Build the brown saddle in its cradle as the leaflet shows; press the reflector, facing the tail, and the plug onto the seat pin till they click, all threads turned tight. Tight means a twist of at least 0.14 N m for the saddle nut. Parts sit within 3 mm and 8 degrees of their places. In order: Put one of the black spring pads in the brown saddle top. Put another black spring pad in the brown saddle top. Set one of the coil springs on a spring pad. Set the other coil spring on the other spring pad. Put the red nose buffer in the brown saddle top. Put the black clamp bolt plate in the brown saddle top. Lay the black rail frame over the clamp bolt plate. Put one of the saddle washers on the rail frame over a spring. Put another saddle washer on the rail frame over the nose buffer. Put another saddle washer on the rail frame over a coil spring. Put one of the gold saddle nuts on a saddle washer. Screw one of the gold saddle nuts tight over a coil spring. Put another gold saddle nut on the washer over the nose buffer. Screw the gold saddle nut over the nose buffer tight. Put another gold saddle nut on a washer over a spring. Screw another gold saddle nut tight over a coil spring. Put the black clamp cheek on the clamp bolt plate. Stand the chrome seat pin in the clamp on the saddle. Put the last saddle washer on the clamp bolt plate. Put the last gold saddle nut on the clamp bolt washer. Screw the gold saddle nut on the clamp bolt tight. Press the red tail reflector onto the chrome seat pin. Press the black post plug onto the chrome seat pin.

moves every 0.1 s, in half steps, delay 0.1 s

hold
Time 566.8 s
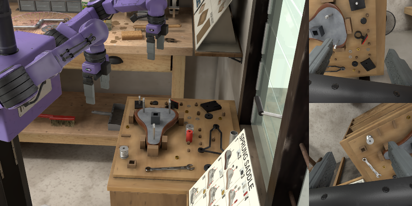C532 R454682547500600500534500594094e415632473 L502683630500600500534500594094e442655682

R500494500 L500494500
R500484500e500484500 L500484500e500484500
R500472500e500472500 L500472500e500472500
R500470500e501468499 L500470500e500468500
hold
R499490499 L499490499
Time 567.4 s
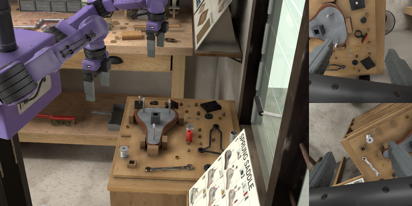C532 R455679547500600500534500594094e415629473 L502680630500600500534500594094e442652682

hold
R500498500 L500498500
hold
hold
hold
hold
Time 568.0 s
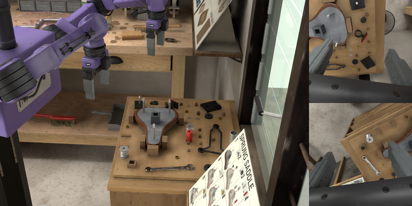C532 R454678547500600500534500594094e415627473 L502679630500600500534500594094e442650682

L500500500500502500500
L499500499500508500500
L497502497500518500500
L499504496500530500500
L497506494500542500500
L497508494500554500500
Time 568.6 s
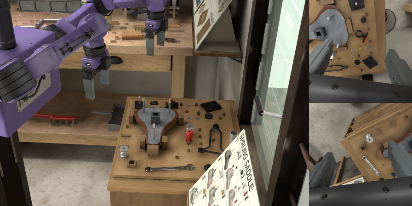C532 R454678547500600500534500594094e415627473 L502679629500600500541500591094e442650683

L496508493501566499500
L496510490501576499500
L495510489501586499500
L495512489501596501500
L493512487501604501500
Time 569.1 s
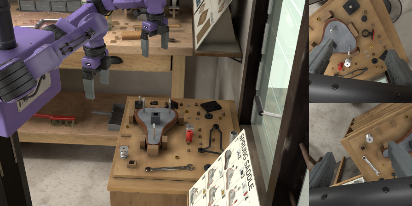C532 R454678547500600500534500594094e415627473 L501681628501600500576499565094e442650683

L493514487501610501500
L492514486500616500500e503508500
L492516486500622500500
L492518486500626500500
L490518484501628501500
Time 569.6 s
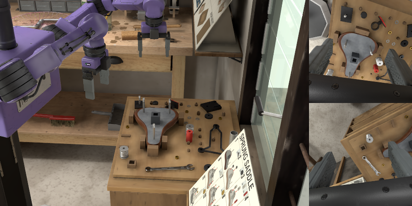C532 R454678547500600500534500594094e415627473 L500684625500600501600500496094e443651682

L490518484501630501500
L489516483501630501500
L490516484500628500500
L489516486499626501500
L489516486499622501500e501508501
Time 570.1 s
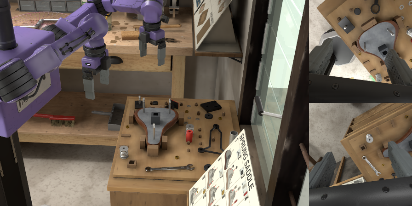C532 R454678547500600500534500594094e415627473 L498687622500600501561501421094e443650682

L489514486499618501500
L489514486500612500500
L490514487500604500500
L490512487500596500500
L490512490499586501500
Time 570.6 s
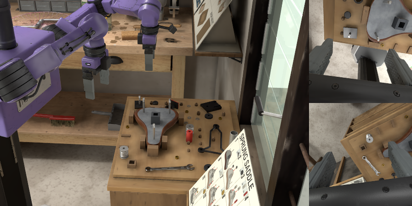C532 R454678547500600500534500594094e415627473 L496690620500600501487501401094e443651682

L492508491499576501500
L493508493499566501500
L494506494500554500500
L494506494500542500500
L496504496500530500500
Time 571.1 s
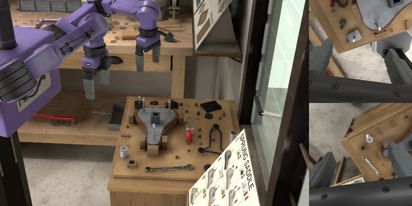C532 R454678547500600500534500594094e415627473 L495692618500600500440500420094e443651682

L497502497500518500500
hold
hold
hold
hold
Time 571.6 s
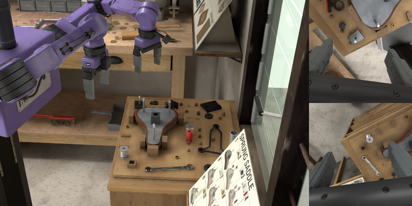C532 R454678547500600500534500594094e415627473 L494692617500600500429500429094e443651682

R500500497500502500500
R506500483499510499500
R514498456496526496500
R523496420493550493500
R531492379490576490500
R532490339490602487500e428488430
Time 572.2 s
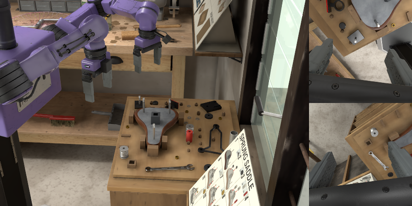C532 R457677540502600498549501587094e413627470 L494693618500600500430500429094e443651682

R524490305489624486500e407490420
R509492281492644483500e389498413
R489496265495658483500e375510409
R466504262499666482500e364526409
R443516269503668483500e358540415
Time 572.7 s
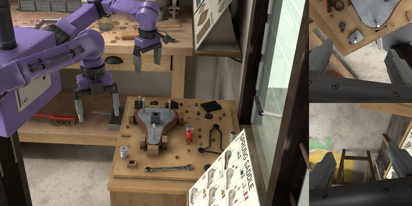C532 R460676501506599489598496518094e395627454 L494693617500600500430500429094e443651682

R426530292507666485500e359556425
R414544320512660489500e366568437 L500500500
R410554351514648492500e378576450
R414560383516634496500e392580462
R424560415516614499500e409574474
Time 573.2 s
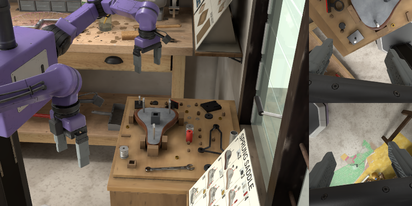C532 R446683463503600491562491422094e368637440 L494692617500600500430500429094e443651682

R438556441516594502500
R453544462513570502500
R468532478508546503500
R482518490504526502500
hold
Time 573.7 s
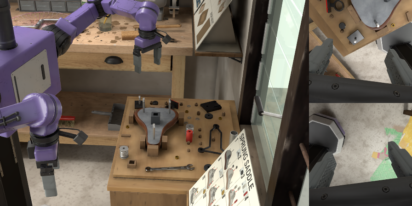C532 R435692453500600500512500401094e354650436 L494692617500600500430500429094e443651682

hold
hold
hold
B500500502
B500500508
B500500517
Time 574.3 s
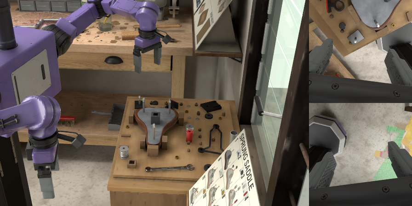C532 R435693453500600500509500400094e354652436 L494693617500600500430500429094e443651682

B500500528
R503500503 B500500538
L500500503 B500500547
B500500555
B500500562
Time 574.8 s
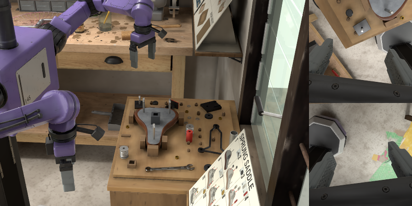C532 R447693461500600500520500402094e368651435 L488692631500600500438500422094e430651690

R501498501 L499500501 B500500568
B500500574
L497500503 B500500578
R500500503 B500500582
B500500584
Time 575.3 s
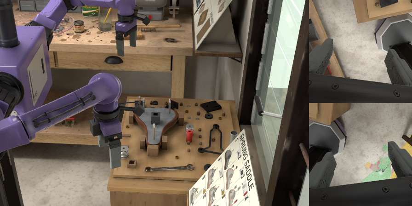C532 R472692484500600500543500410094e402651439 L469692659500600500459500409094e398651702

B500500585
B500500584
L500500500 B500500582
B500500580
B500500576
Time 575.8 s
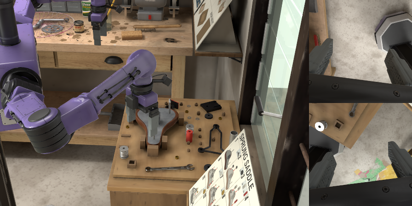C532 R493693520500600500569500427094e440651456 L437693686500600500489500401094e357651705

B500500571
B500500564
R500500497 B500500557
L501500499 B500500550
B500500541
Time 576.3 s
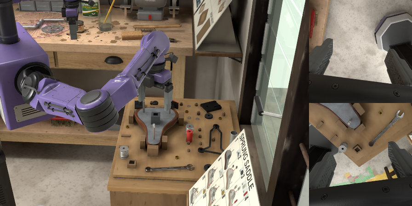C532 R502692552500600500584500446094e466651477 L407693699500600500513500401094e324651698

B500500532
R500500497 L501498499 B500500521
B500500512
L504498499 B501500501
R500500497 B503500489
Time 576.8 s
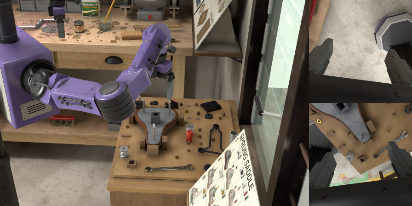C532 R503692566500600500590500456094e475651488 L393693703500600500524500403094e311651692

B507500476
R503500497 B511500463
L504500499 B515499452
R503502497 B518499442
L504500499 B520499434
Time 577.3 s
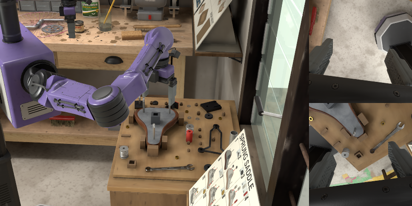C532 R505692555500600500585500447094e470652480 L409692702500600500514500401094e327651700

L503500497500502500500 B522499428
L501500499 B524498422
R500500497 L501500499 B525498419
B525498419
B524498422
